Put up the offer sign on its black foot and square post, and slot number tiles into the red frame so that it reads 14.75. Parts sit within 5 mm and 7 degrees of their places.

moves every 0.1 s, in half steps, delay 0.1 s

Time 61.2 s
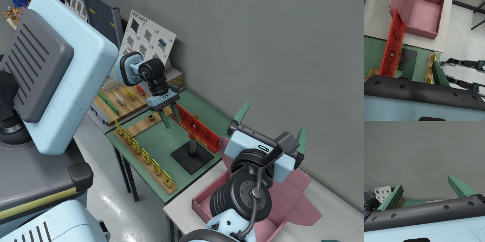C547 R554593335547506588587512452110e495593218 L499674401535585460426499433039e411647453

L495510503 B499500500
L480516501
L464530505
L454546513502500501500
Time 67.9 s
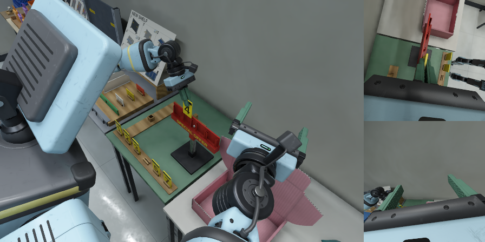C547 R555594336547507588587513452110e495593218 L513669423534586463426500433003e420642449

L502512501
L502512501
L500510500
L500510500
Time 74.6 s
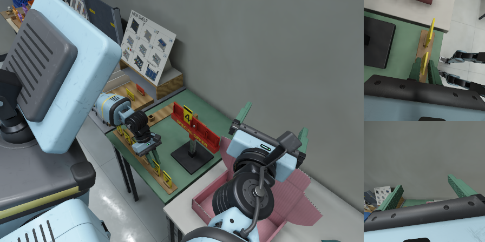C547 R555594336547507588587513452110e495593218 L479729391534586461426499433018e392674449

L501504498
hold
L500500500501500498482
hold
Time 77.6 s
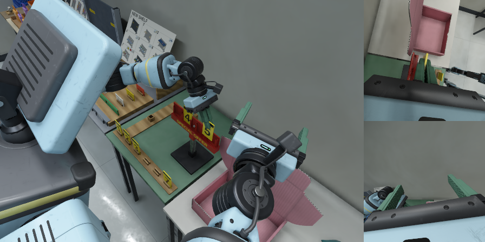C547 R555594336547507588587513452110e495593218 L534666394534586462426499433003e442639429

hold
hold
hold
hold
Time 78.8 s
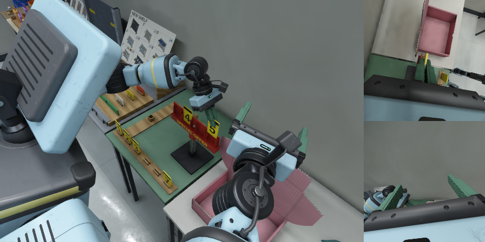C547 R555594336547506588587513452110e495593218 L537669397534586462426500432003e443640428

L502512501
L502510501
L502510501
L500510500
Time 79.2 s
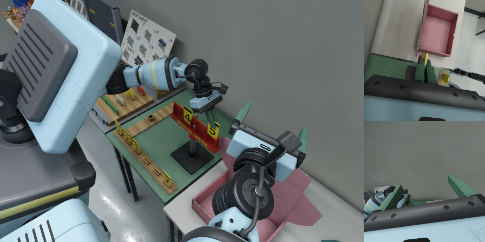C547 R555594336547507588587513452110e495593218 L537672397534586462426500432003e443641428

L500512500
L500512500
L500510500
L500510500
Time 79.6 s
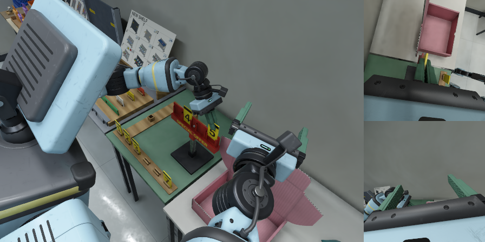C547 R555594336547507588587513452110e495593218 L537674397534586462426500432003e443642428

L500510500
L500510500
L500510500
L500512500
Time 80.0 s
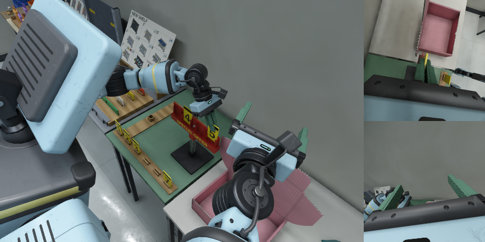C547 R555594336547506588587513452110e495593218 L537676397534586463426500432003e443643428

L500512500
L500512500
L500512500
L500510500
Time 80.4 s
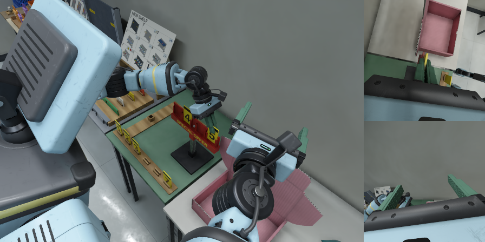C547 R555594336547506588587513452110e495593218 L537679397534586462426500432003e442645428

L499508502
L500508500
hold
L500502500
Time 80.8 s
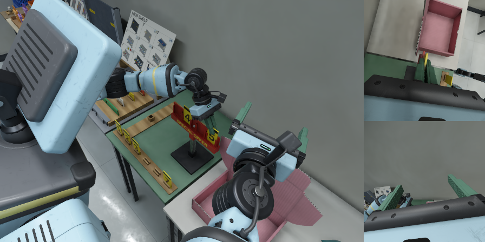C547 R555594336547506588587513452110e495593218 L537681397534586462426500432003e442646428

hold
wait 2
L500502500500500500535
hold
hold
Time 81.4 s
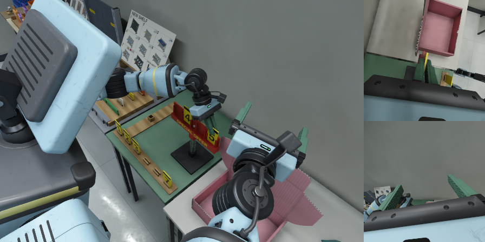C547 R555594336547507588587513452110e495593218 L537681397534586462426500432020e442646428

hold
L500498500
hold
hold
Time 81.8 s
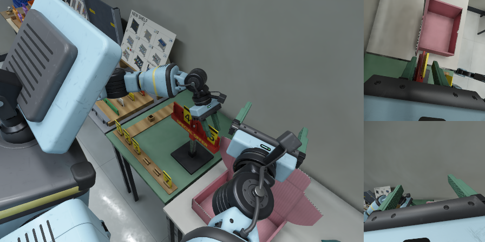C547 R555594336547506588587513452110e495593218 L537681397534586462426500432038e442646428

hold
L500488500
L499472502
L493448505
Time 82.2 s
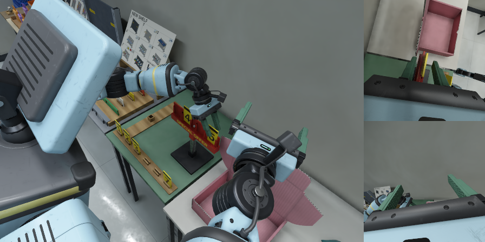C547 R555594336547507588587513452110e495593218 L537679397534586462426500432038e442646428

L484434510
L461442517
L436464524
L416484533
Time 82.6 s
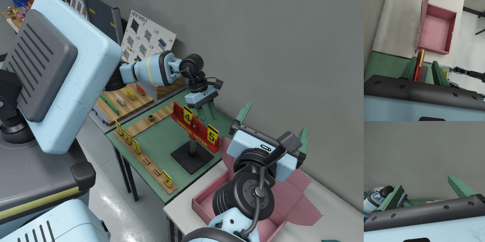C547 R555594335547506588587513452110e495593218 L531667400535586463426500432038e440640432

L403496538
L398502538
L398502535502502501500
L396502537
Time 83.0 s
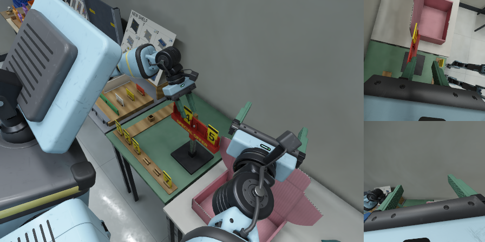C547 R555594336547506588587513452110e495593218 L510666408535586463427501432038e423643447

L399502537
L398508538
L399514540
L402522539
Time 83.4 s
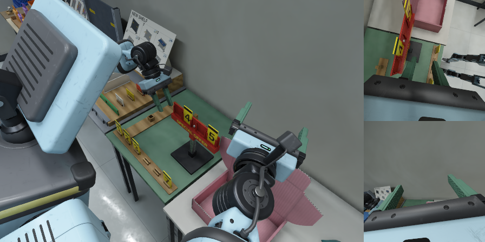C547 R555594336547506588587513452110e495593218 L486667418535586463426501432038e397647458

L404530541
L409540543502502501500
L414550544
L421556542
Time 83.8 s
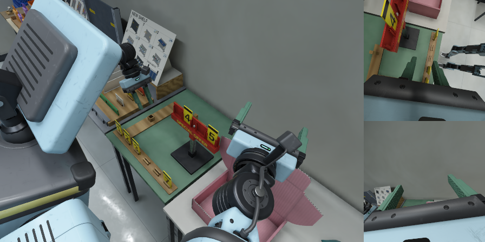C547 R555594336547506588587513452110e495593218 L468674426535586464426501433038e379648460

L425562543
L425564543499502502500
L428564543
L428566543502502501500
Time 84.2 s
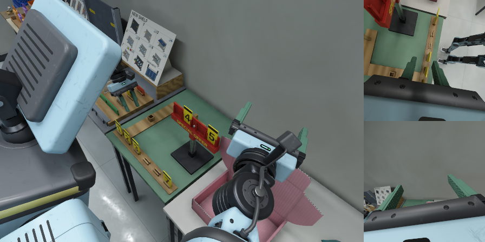C547 R555594336547506588587513452110e495593218 L452687436534586463425501434038e358648458

L428566543
L429564545
L428564546
L431566543
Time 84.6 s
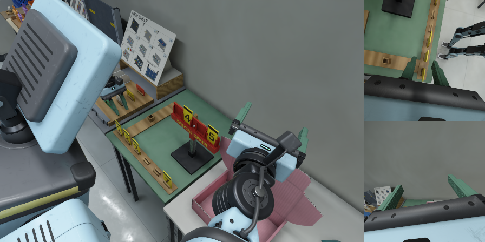C547 R555594336547506588587513452110e495593218 L436702446533587463425501434038e343644454

L436568540
L455568527
L475564513
L490548502
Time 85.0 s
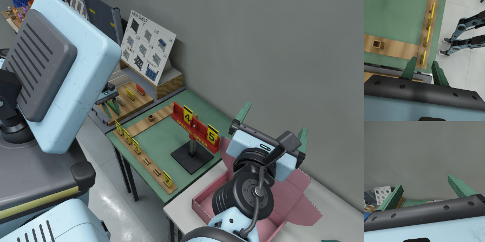C547 R555594336547506588587513452110e495593218 L424718453533587463425501434038e337641451

L498530499502500501500
L501514498
hold
hold
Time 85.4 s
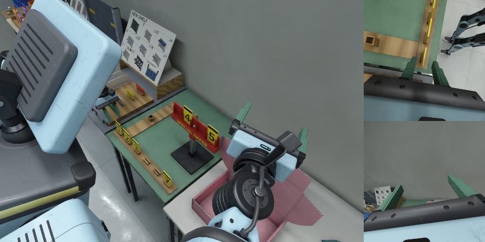C547 R555594336547506588587513452110e495593218 L424722453533587464425501434038e338643451

L504508498499498502500
L508516494499498502486
L513528488497498500500
L517536483497498500483
L515530486
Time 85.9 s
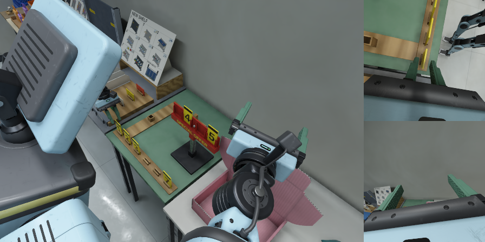C547 R555594336547506588587513452110e495593218 L425726451533587463426500433024e339645452

L509520492
hold
hold
hold
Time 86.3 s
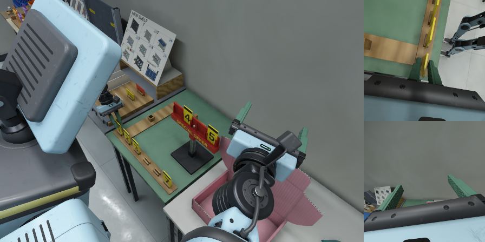C547 R555594336547507588587513452110e495593218 L427731449533587463426499433017e342649452

L500500500500498500482
hold
hold
hold
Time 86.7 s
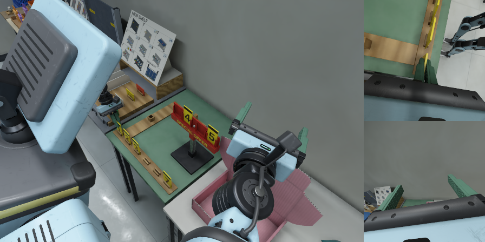C547 R555594336547506588587513452110e495593218 L427731449533587463427499432003e341649452

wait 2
L500488500
L500472500
L501450498
L503430497500502500500
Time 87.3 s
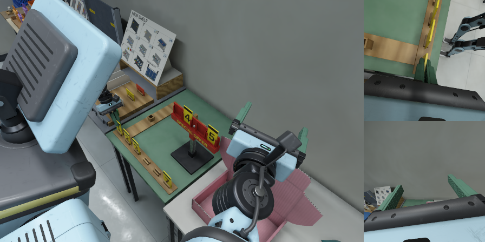C547 R555594336547507588587513452110e495593218 L427726449533587463427499432003e340646452

L512416495
L525414490
L543418484
L558426479e534506516
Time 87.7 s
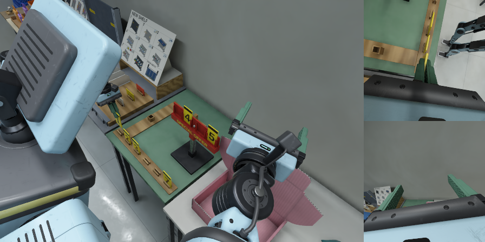C547 R555594336547506588587513452110e495593218 L431708448533587463426499432003e340643452

L570436474
L580442472
L584448470
L587448470
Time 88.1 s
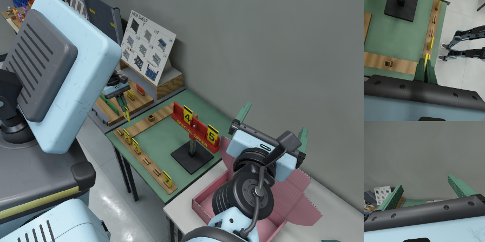C547 R555594336547507588587513452110e495593218 L445696443533587463426499433003e349646456

L584448470501500498500
L584448470
L586448471
L587448470
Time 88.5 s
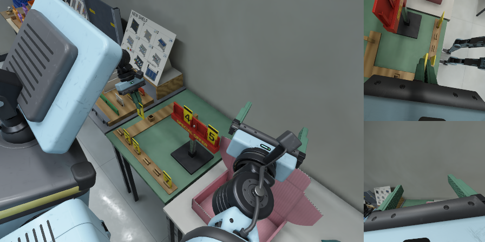C547 R555594336547507588587513452110e495593218 L464684436533587463426500433003e369650459

L586448469
L586448471
L587454483
L586462495
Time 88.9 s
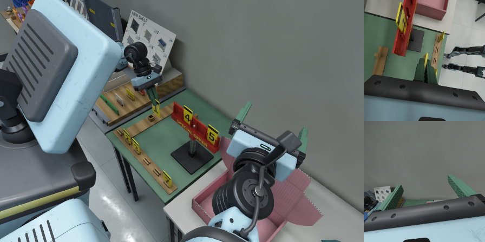C547 R555594336547507588587513452110e495593218 L482673429533587463426499433003e391649459

L575476512
L560488526
L540496527
L523500520
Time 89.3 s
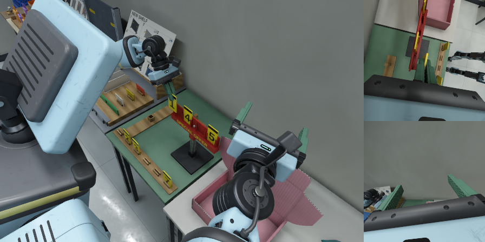C547 R555594336547507588587513452110e495593218 L499667431533587463426499433003e408645455

L511500509
hold
hold
hold
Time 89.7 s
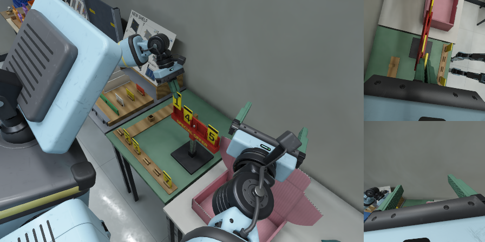C547 R555594336547506588587513452110e495593218 L502667433533587463426500433003e410644453

L502504504
L505506507
L506508505501500498500
L506508502
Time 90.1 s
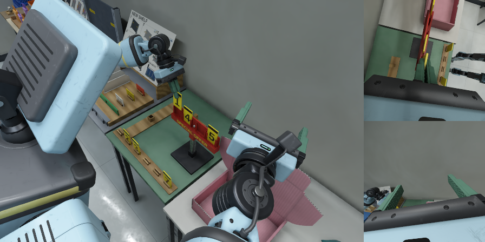C547 R555594336547506588587513452110e495593218 L503668434533587463426500433003e411645453

L503510503
L502510501
L500510500
L500512500
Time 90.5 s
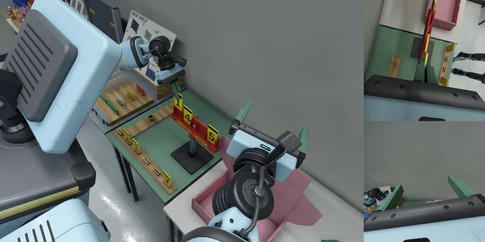C547 R555594336547507588587513452110e495593218 L503670434534587464426501433003e411645453

L502512501
L502512501
L500512500
L500512500
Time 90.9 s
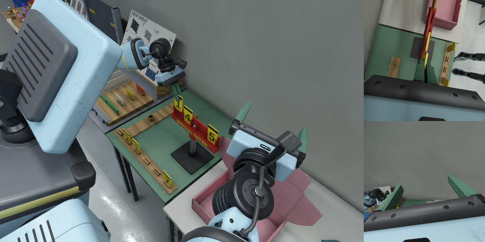C547 R555594336547506588587513452110e495593218 L504673434534587464426501433003e411647453

L500510500
L500510500
L500510500
L500512500
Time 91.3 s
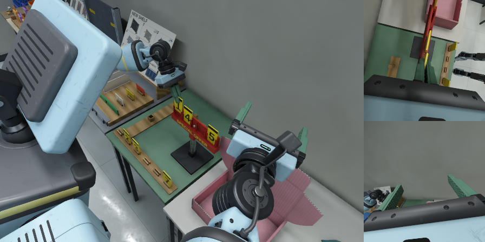C547 R555594336547506588587513452110e495593218 L503675434534587464426501433003e410648453

L500512500
L500512500
L500510500
L500510500
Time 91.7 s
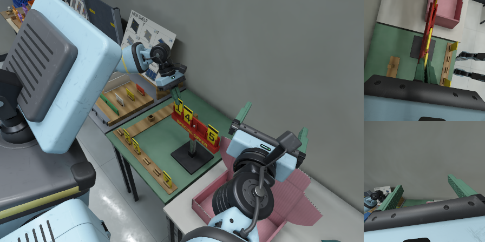C547 R555594336547507588587513452110e495593218 L503678434534587464426501433003e410649453

L500510500
L500510500
L500508500
L500506500
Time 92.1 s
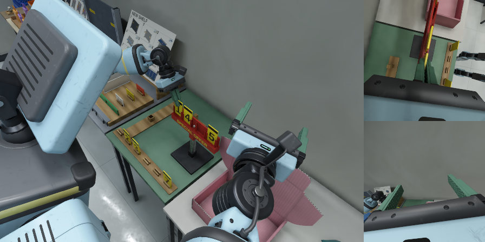C547 R555594336547506588587513452110e495593218 L503680434534587464426501433003e409650453

L500504500
hold
hold
L500500500500500500535
hold
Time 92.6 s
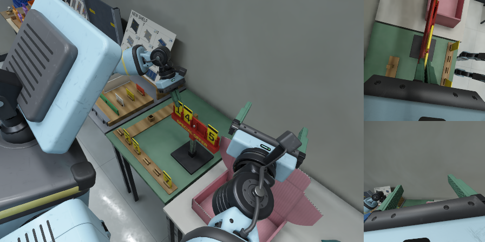C547 R555594336547506588587513452110e495593218 L503681434534587464426501433003e409650453

hold
hold
hold
hold
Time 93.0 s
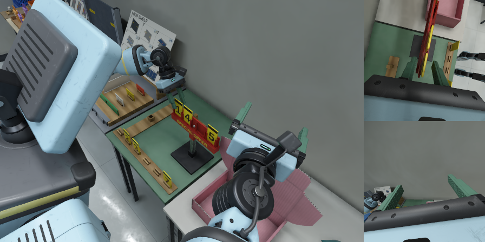C547 R555594336547506588587513452110e495593218 L503681434534587464426501433038e409650453

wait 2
L499488502
L497472503
L494448500e500468506
L491434492
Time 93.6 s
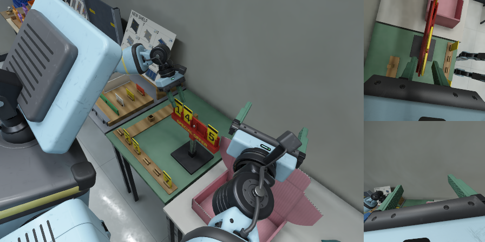C547 R555594336547506588587513452110e495593218 L503678435534587464426501433038e409649453

L484442470
L476464442
L469484417
L466500405
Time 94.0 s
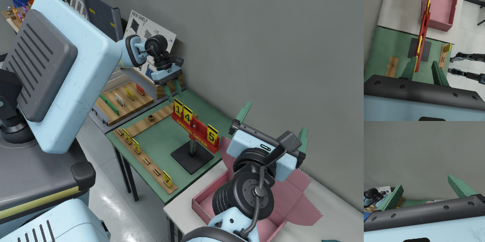C547 R555594336547507588587513452110e495593218 L500666428534587464426501433038e408644454

L466518402
L471534403
L477556414
L484576427497502500500
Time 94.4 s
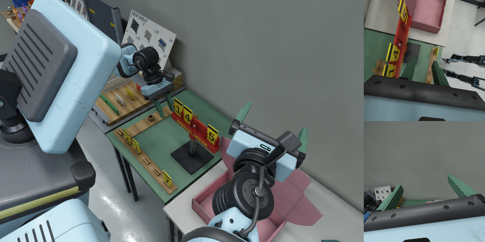C547 R555594336547506588587513452110e495593218 L492671405534587464426501433038e406649454

L487590441
L491596450497500500500
L493596454
L494598455498500499500
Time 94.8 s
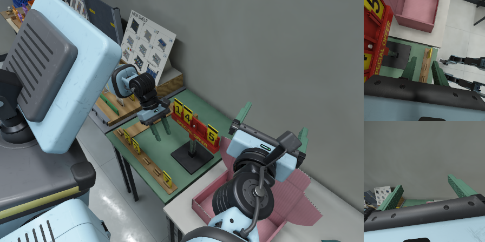C547 R555594336547507588587513452110e495593218 L489688393534586462426500433038e406657453

L496598456
L496596459498500499500
L501586469
L504572477e502530483
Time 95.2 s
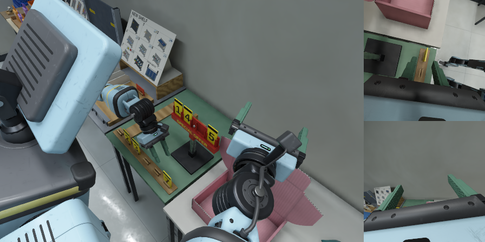C547 R555594336547507588587513452110e495593218 L488711383534586461426500433038e405672447

L503552487
L502532494
L501514498
L500504500
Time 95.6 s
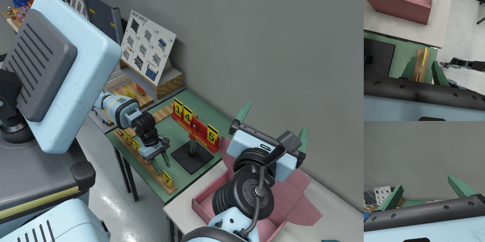C547 R555594336547507588587513452110e495593218 L489721380535585461426500433038e405674445

hold
L500500500
hold
L504508495
L508518491499500502487
L513530485
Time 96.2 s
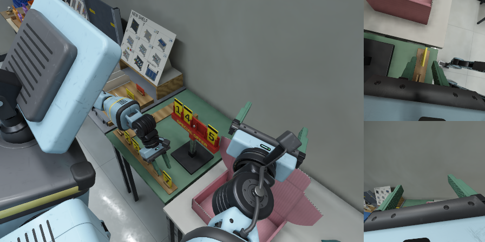C547 R555594336547506588587513452110e495593218 L489723379534586461426499433038e406676444

L517536483498500499480
L515532486
L508522491500500500500
hold
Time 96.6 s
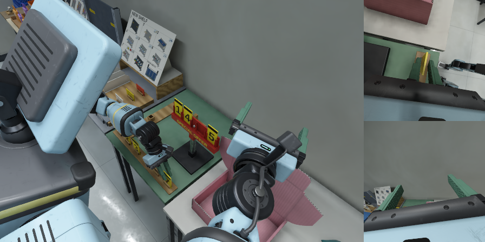C547 R555594336547507588587513452110e495593218 L492729376534585460426499433018e408679441

L501502498
L500500500500500500482
hold
hold
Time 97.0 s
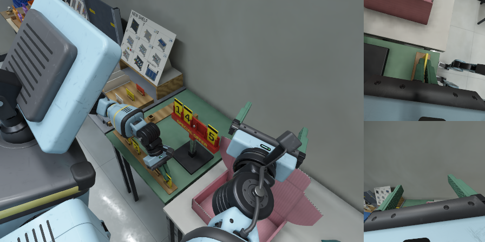C547 R555594336547506588587513452110e495593218 L493730376534585460426499433004e409679440

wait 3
L500490500
L500474500
L500450500
L502430501
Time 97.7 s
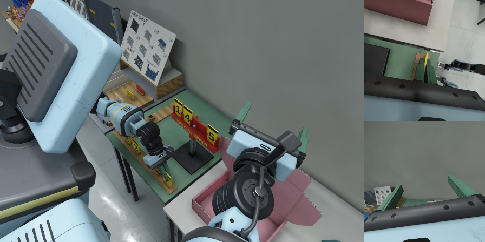C547 R555594336547507588587513452110e495593218 L493726376534585461426499433003e409677441

L506418505
L512414511
L520410517
L526412525
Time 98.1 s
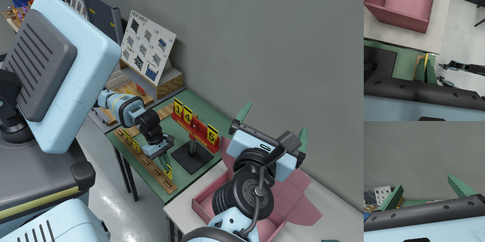C547 R555594336547506588587513452110e495593218 L494711377534585461426499433003e412671444

L535414533
L541418538
L544418541
L545420542503500500500
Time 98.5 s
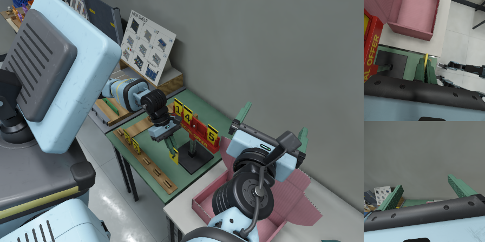C547 R555594336547506588587513452110e495593218 L502690385534585460426499433003e419659445

L547422544
L548422545
L552432547
L555446550
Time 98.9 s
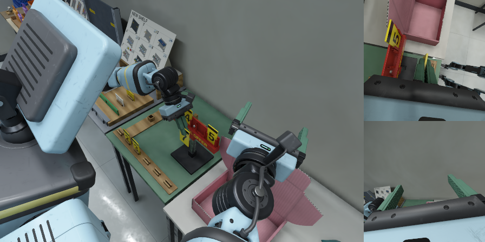C547 R555594336547506588587513452110e495593218 L511675393534586462426499433003e425650444

L553468549
L547484544
L533494532
L521498518
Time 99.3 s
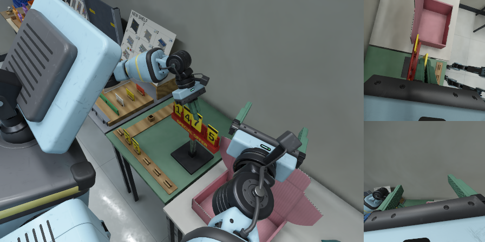C547 R555594336547507588587513452110e495593218 L523667404534586461426499433003e432643440

L509502508
hold
hold
L502500501
